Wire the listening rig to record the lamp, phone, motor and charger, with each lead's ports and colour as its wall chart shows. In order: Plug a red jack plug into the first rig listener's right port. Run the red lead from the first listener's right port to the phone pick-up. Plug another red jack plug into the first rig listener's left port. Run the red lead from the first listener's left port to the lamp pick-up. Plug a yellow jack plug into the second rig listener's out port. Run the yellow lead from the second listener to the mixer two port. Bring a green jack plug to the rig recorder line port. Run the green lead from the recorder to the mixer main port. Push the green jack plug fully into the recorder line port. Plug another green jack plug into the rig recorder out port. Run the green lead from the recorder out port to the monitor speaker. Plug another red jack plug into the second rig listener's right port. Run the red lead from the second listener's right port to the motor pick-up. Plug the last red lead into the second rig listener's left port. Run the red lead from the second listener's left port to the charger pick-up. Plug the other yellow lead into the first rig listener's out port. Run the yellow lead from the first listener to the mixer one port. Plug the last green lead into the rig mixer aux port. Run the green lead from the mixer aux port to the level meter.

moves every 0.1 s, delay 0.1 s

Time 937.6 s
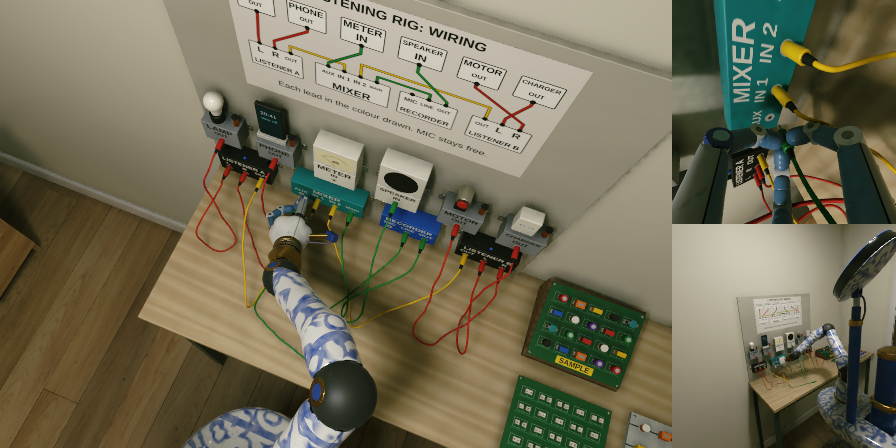C568 R482795379507555583455576453007t500490631i512505634m489504633e505709269

R499501503508504497500i495499498
R500500502508504497500i495500498
R500500502508503497500m504500498
R500500502508503498500i495500498
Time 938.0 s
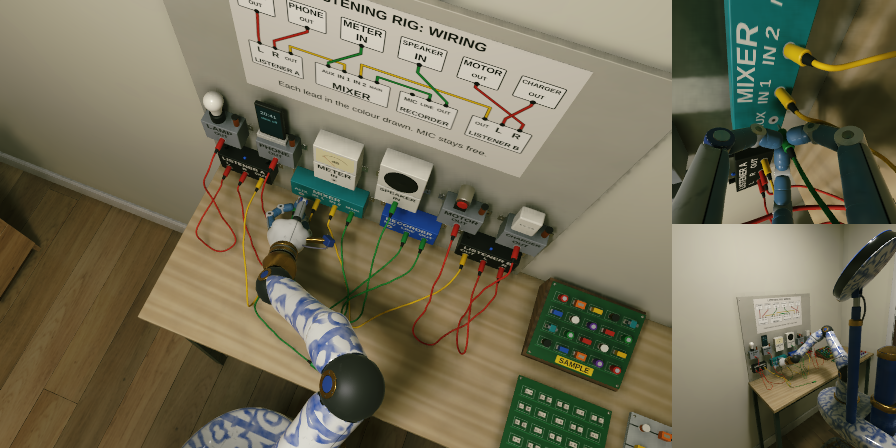C568 R482795380514545588456582464007t500490632i512505634m489504634e509714272

R500500502505502499500t500499500i496499498
hold
R500500500
hold
